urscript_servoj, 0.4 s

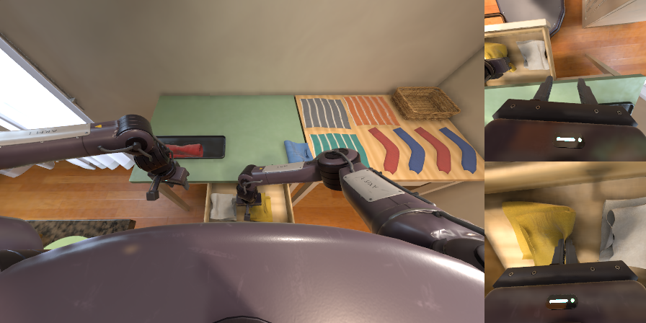R joints 54 9 -113 73 -57 -28 154, 333 -38 687, 0 -9 -100, -2 100 -9, 3. L joints 92 62 -114 126 -71 -12 142, 344 239 932, 0 0 -100, 17 99 0, 50. Torso joints 812. Base. Head 0 60. Camera 122 2 1506, 49 0 -87, 0 -100 0
servoj([0.9503, 0.1567, -1.9801, 1.2680, -0.9940, -0.4814, 2.6836]) # right
rq_move(249) # right
servoj([1.6043, 1.0888, -1.9883, 2.2026, -1.2426, -0.2147, 2.4743]) # left
rq_move(140) # left
set_torso([0.812])
set_base([0.000, 0.000, 0.0000])
set_head([0.0007, 1.0508])

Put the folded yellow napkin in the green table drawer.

servoj([0.9265, 0.1140, -1.9585, 1.2226, -0.9616, -0.4713, 2.6582]) # right
rq_move(255) # right
set_base([0.000, 0.000, -0.0001])
set_head([0.0007, 1.0487])
